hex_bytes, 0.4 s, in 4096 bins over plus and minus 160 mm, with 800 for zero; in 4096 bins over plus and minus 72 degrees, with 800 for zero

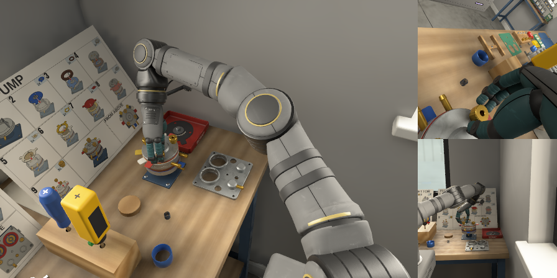R -129 531 512, 0 100 0, -9 0 -100, 21, tips 13 22 105, 20 56 105, 6 56 105. Base. Camera 638, -2 69 72, 100 3 0

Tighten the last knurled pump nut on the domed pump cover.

800800800800800800FFF80485C8088027C48028007B0801800800800
